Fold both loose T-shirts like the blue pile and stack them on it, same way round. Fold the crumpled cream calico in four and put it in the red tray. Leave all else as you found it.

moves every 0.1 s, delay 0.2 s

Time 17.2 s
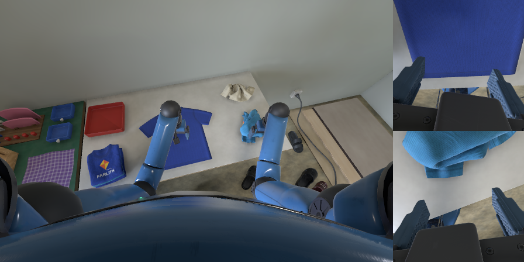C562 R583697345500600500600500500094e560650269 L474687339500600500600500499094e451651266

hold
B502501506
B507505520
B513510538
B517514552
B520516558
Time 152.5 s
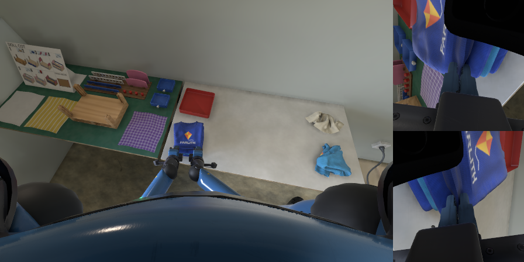C562 R501725339504564577504423564006e553653245 L470725340504564577497577436006e437652230

hold
hold
hold
R501502498 L500502498
R501503496499499499500 L500504496499500501500
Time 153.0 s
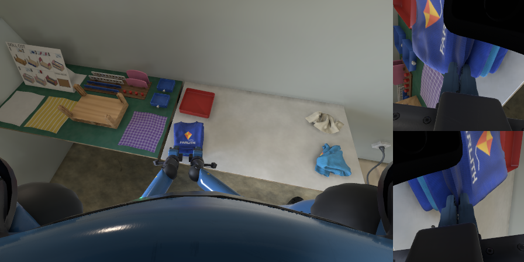C562 R501725339504564577504423564006e553653245 L470725340504564577497577436006e437652230

R500504495 L499505494
R500505495 L499506493
R501506494 L499506493
R501506494 L498507493
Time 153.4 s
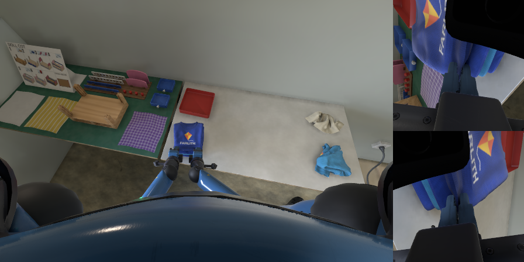C562 R501725337504564577503423564007e554653245 L470725339504564577496577436006e437652230

L498506495498500500506
R501505497498500500506
R501504498
hold
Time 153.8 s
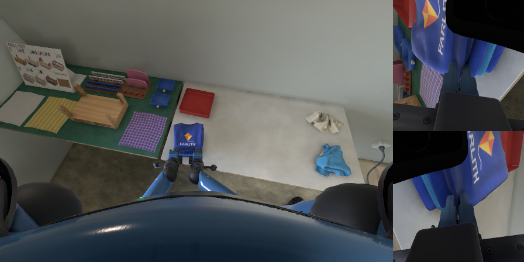C562 R501726336504564577503423563007e554653245 L470726338504563577496577437007e436651229

hold
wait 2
R500500500500500500500 L500500500500500500500
hold
hold
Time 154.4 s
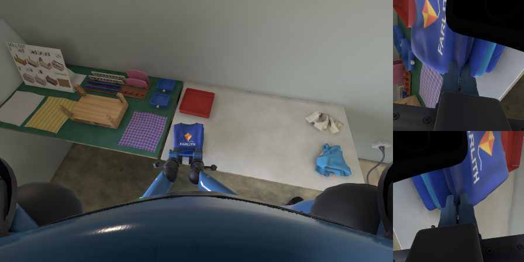C562 R501726336504564577503423563007e554653245 L470726338504563577496577437007e436651229

hold
R500500500500500500500 L500500500500500500500
hold
hold
hold
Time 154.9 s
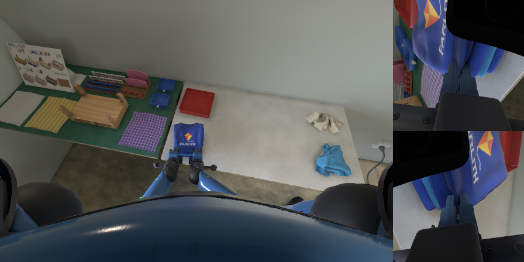C562 R501726336504563578503422563007e554653245 L470725338504562578496578438006e436651229

hold
R500500500500500500500 L500500500500500500500
hold
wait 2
R500501500499500500513 L500501500499500500514
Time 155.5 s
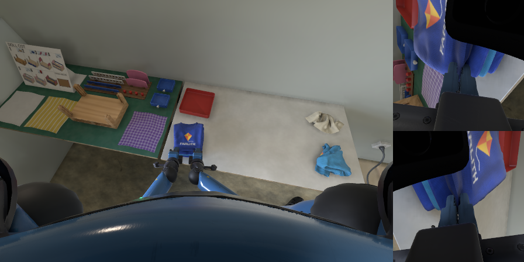C562 R501725336504562578503422562007e554653245 L470725338504562578496578438006e436651229

hold
R500501500500500500500
L500501500500500500500
hold
hold
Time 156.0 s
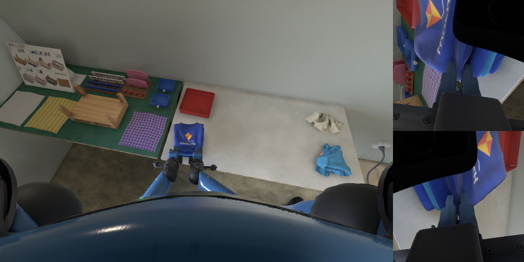C562 R501725336504562578503422562014e554653245 L470724339504562578496578438018e436651229

hold
hold
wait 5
R502505494497500500500 L499506494497499500500
R503508488494499500500 L498510487494499500500
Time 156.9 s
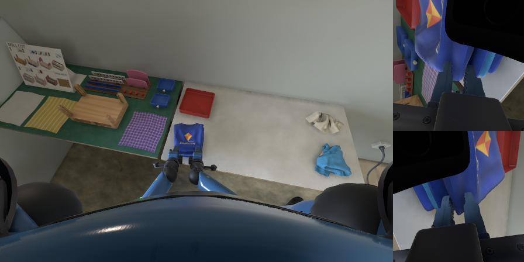C562 R501725336504562578503422562019e554653245 L470725338504562578496578438020e436651229

R503508482493499500500 L498510481492499501500
R500501482493500500500 L498507477491499501500
R500495482492500500500 L498501477490500500500
R500490483491500500500 L498495481489500501500
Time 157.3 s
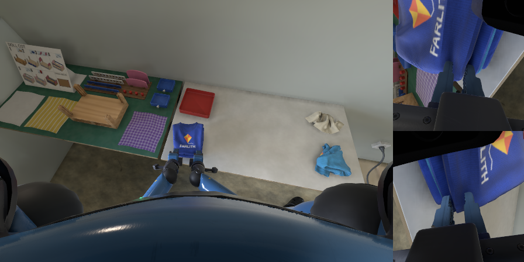C562 R502727331503568573503427568020e556653243 L470726333503567574497574433018e434651227

R500486489491500500500 L500487489491500500500
R502485494491500500500 L500485494491500500500
R503484497492500501500 L498484497491500501500
R504484498492500501500 L497483499492500500500
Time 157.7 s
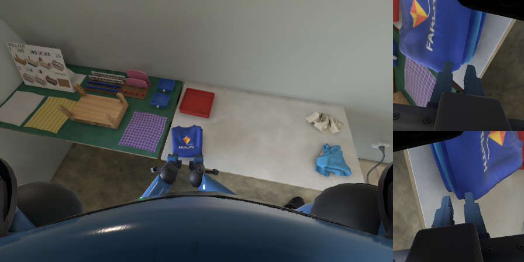C562 R502722324503577564503436577020e560653240 L469723326503577564497564423020e432649223

R505483499492500500500 L496483499493500500500
R506482499492500500500 L495483499492500500500
R507482499493501500500 L493482500492500500500
R507482500493501500500 L491481501493500501500
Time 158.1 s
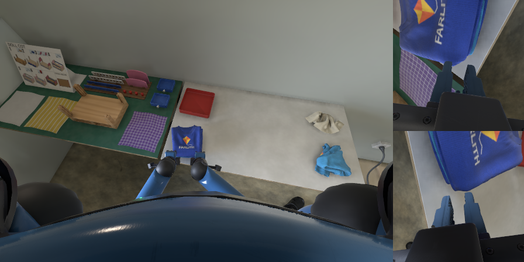C562 R503716323502583555503445583020e561653239 L468716325502583555497555417020e433649222

R505484500494500500500 L492484501494500501500
R504488500496500500500 L495488501496500500500
R503494500498500500500 L497494500498500500500
hold
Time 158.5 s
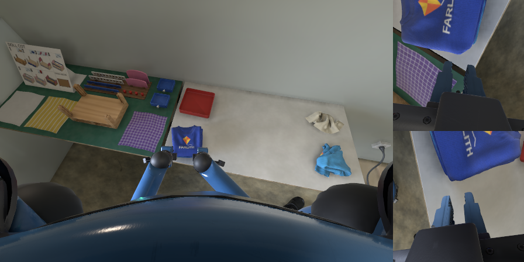C562 R506708323502589545504455589020e560653238 L464708325502589545496545411020e436650223

L500500500
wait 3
R499500500
R499500501 L499500500
hold
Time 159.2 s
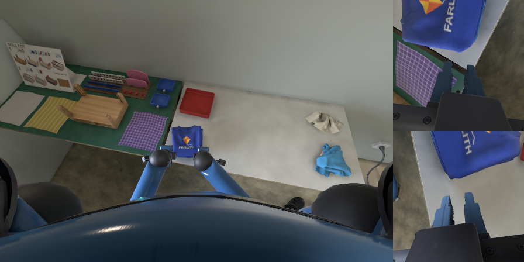C562 R507707323502590544504456590020e560653238 L464707325502590544496544410020e437650224

R500500500
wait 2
B500498499
B501492497
L501500500 B503482495
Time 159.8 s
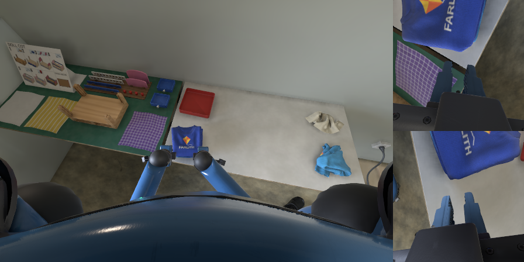C562 R507707323502590544504456590020e559653238 L463707325502590544496544410020e437650224

B504473492
B505464489
B506457487
B507451485
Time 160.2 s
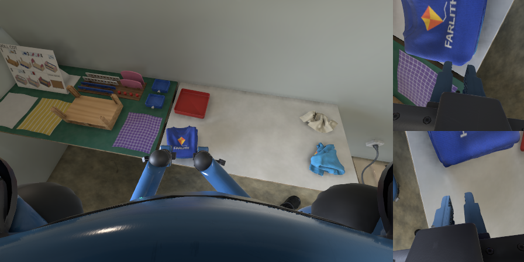C562 R508707323503590544503456589020e559653239 L464707325502590544496544410020e437650223

B507446484
L500500500 B507443482
B508441482
B508439481
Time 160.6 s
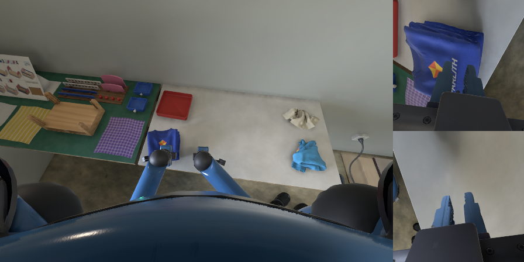C562 R507707323502590544504456590020e556653238 L464707325502590544496544410020e434650223

B508439481
B508442482
B508445483
B507449484
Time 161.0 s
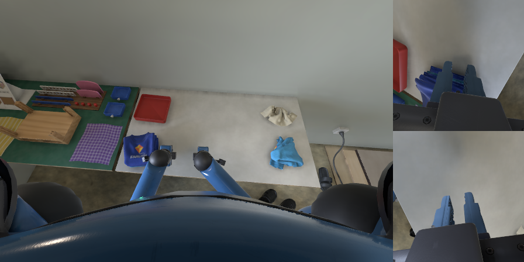C562 R506707323502590544504456590020e556653238 L463707325502590544496544410020e433650223

B506455486
B505463488
B504470491
B503478493
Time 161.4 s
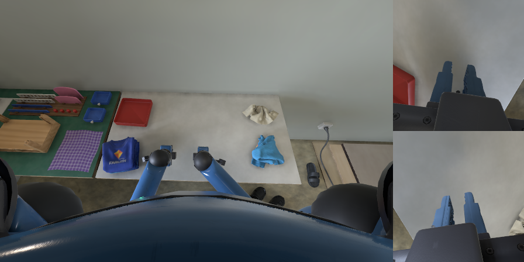C562 R506707323502590544504456590020e556653238 L463707325502590544496544410020e434650223

B502487496
hold
hold
R503497499499503501504 B500500500
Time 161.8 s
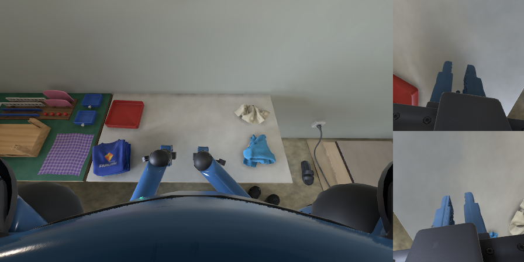C562 R506707323502590544504456590020e558653238 L463707325501590544496544410020e436650224

R511494498498507502511
R521491497496510504500
R527489496495513505518
R529488496495514505500
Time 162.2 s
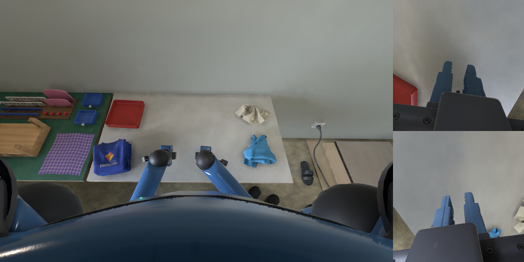C562 R511705323503591542511458590027e561653237 L464707325502590544496544410020e438650224

R527488496495514505507
R526489497495515505500
R525490497495515505506
R527491497494514505500
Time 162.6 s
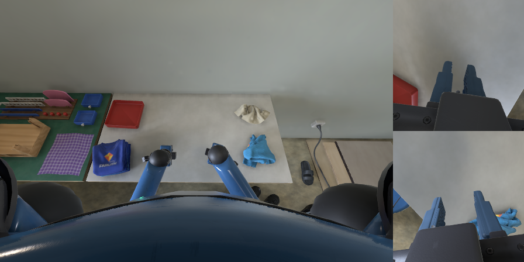C562 R522700321503594534533467588045e560652233 L463707325502590544496544410020e437650224

R528492497494514505507
R529493498495514504500
R529495498495514504506
R528496498496515504500
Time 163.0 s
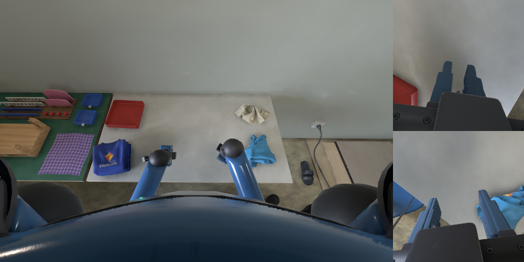C562 R534696320502597525554478581058e558652230 L464707325502590544496544410020e437650224

R527496499496516503504
R528497499496515502500
R529498499496515501505
R529498499496516501500
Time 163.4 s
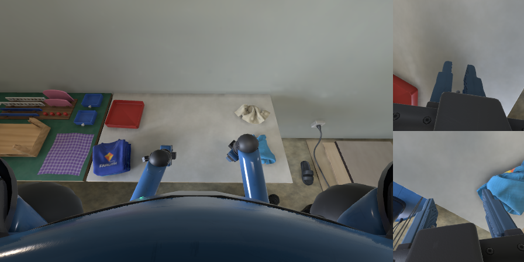C562 R547694319501598519573486567068e555652230 L464707325502590544496544410020e437650224

R529498500497516501505
R530498500497516501500
R530498500496516501505
R529497500496515501500
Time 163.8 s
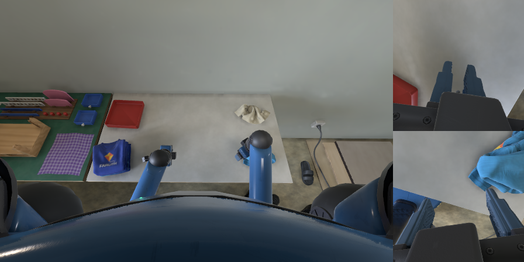C562 R560693319502599513587492549078e552653233 L463707325502590544496544410020e437650224

R529498500497515501504
R530499501497516501500
R530499501496516501505
R530499501496515501500
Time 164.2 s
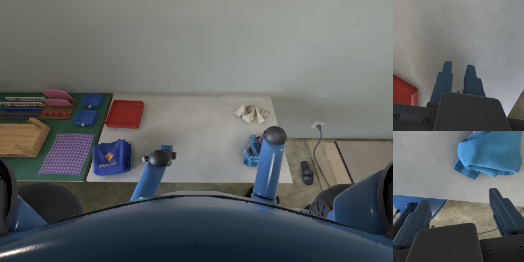C562 R571693319502600508595495530087e551653239 L464707325502590544496544410020e437650224

R529499501497515501500
R523499501497512501500
R516499501498509501500
R509499500
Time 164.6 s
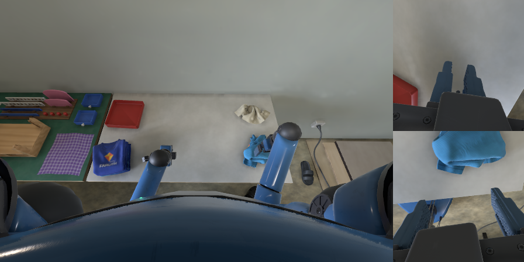C562 R586692319501600501600499504092e553653247 L463707325502590544496544410020e437650224

hold
hold
hold
hold
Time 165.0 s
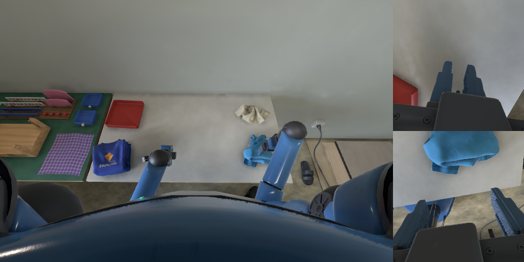C562 R589692319500600500600500498092e555653250 L463707325502590544496544410020e437650224

R503503506500497500500
R507507512500493500500
R511511518500488500500
R513514522500485500500
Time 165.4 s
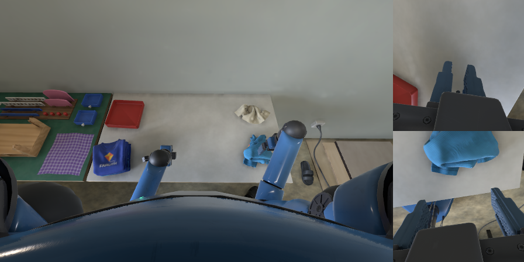C562 R590693321500600500600500502092e555653251 L464707325502590544496544410020e437650224

R515515524500484500500
R515515524500484500500
R515515524500484500500
R514515524500484500500
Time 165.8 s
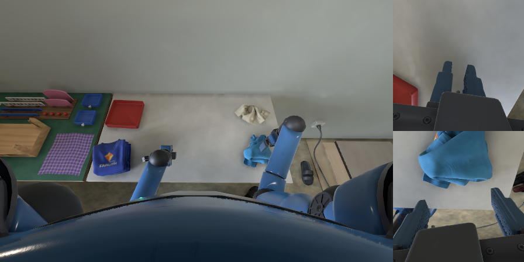C562 R596699331500600500597500524092e559652259 L463707325502590544496544410020e437650224

R514515524501484499500
R515515524501484499500
R515515524500484500500
R514514524500484500500
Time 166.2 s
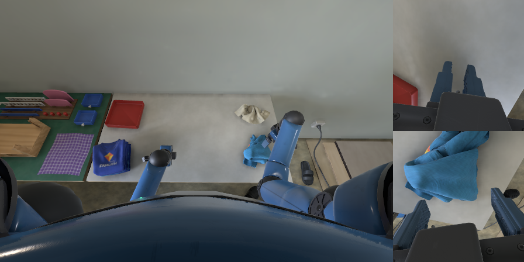C562 R602707341500600500588500547092e565650269 L463707325502590544496544410020e437650224

R514514524500484500500
R514514523500485500500
R512512518501488500500
R508508513501491500500
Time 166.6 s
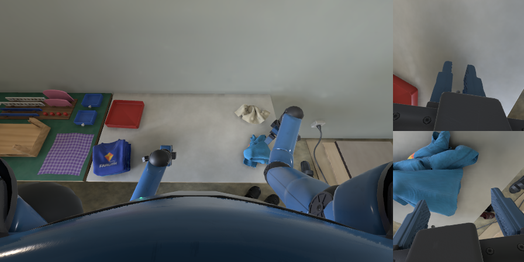C562 R609713352500600499574501568092e571644281 L463707325502590544496544410020e437650224

R504503506
R501500502
hold
hold
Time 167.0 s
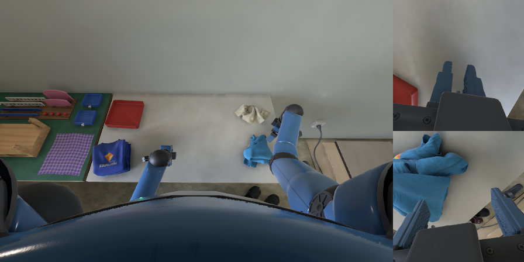C562 R612716357500600500566500575092e575640288 L463707325502590544496544410020e437650224

R499502499500502500496
R498506498500505500500
R497509496500509500500
R496511495500511499500
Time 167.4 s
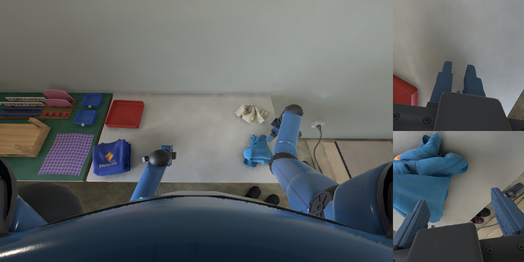C562 R612717357500600500568500574092e575640288 L464707325502590544496544410020e437650224

R496511495500512499496
R496511495500512500500
R496512496501512500496
R496512496500512500500
